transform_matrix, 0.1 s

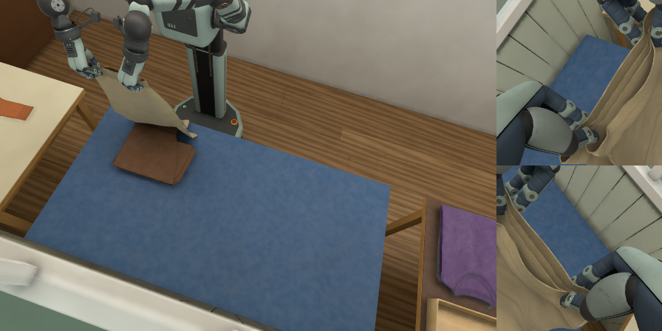R 525 -88 447, -32 15 -94, 93 25 -28, 0, tips 13 31 104, 18 43 106, 4 43 106, -11 39 102. L 525 36 449, -32 -9 -94, -93 24 29, 0, tips 13 -30 105, 18 -42 106, 4 -42 106, -11 -39 102. Base. Camera 1014 499 1175, -42 -6 -91, -30 95 7
right matrix: -0.187 0.930 -0.317 0.525 0.957 0.245 0.153 -0.088 0.220 -0.275 -0.936 0.447; gripper: 0.000; thumb: 0.013 0.031 0.104; index: 0.018 0.043 0.106; middle: 0.004 0.043 0.106; ring: -0.011 0.039 0.102
left matrix: -0.197 -0.928 -0.317 0.525 -0.968 0.236 -0.087 0.036 0.155 0.290 -0.944 0.449; gripper: 0.000; thumb: 0.013 -0.030 0.105; index: 0.018 -0.042 0.106; middle: 0.004 -0.042 0.106; ring: -0.011 -0.039 0.102
base: 0.000 0.000 0.000

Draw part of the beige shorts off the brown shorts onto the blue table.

right matrix: -0.194 0.936 -0.293 0.509 0.956 0.247 0.157 -0.088 0.219 -0.250 -0.943 0.462; thumb: 0.018 0.071 0.080; index: 0.015 0.016 0.091; middle: 0.004 0.029 0.098; ring: -0.011 0.038 0.102
left matrix: -0.202 -0.935 -0.293 0.509 -0.969 0.235 -0.082 0.036 0.145 0.268 -0.953 0.465; thumb: 0.019 -0.071 0.079; index: 0.015 -0.018 0.091; middle: 0.004 -0.028 0.098
